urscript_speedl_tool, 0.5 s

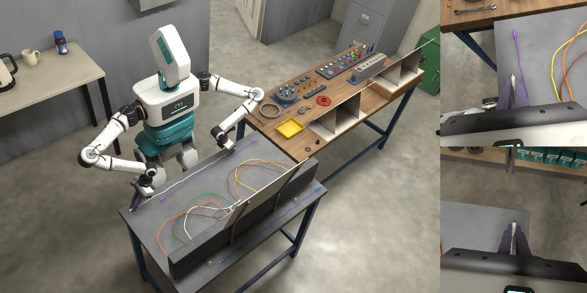R -381 1699 1101, -39 87 -31, -62 0 78, 10. L 150 1698 1533, 38 87 31, 64 0 -77, 10. Base. Camera 1716, 3 74 68, 100 -4 0

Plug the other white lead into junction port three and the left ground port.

speedl(in_tool([-0.029, -0.085, -0.128, 0.28, -0.05, -0.40]), a=5) # right
rq_move(255) # right
speedl(in_tool([0.046, 0.086, -0.086, -0.24, 0.00, 0.41]), a=5) # left
rq_move(255) # left
set_base([0.000, 0.000, 0.000])
